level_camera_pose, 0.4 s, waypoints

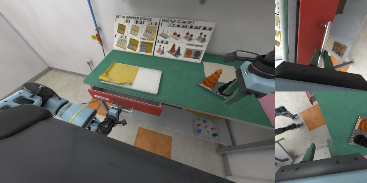R 347 287 204, 0 100 0, 45 0 89, 41. L -119 580 306, 27 48 84, -14 88 -46, 16. Base. Head 17 52. Camera 1306, 0 78 62, 100 0 0
R587572301500600500545500589041 L470645327527548584486588454016 B500500500 E500500

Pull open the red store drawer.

L459644288526547584487588455000
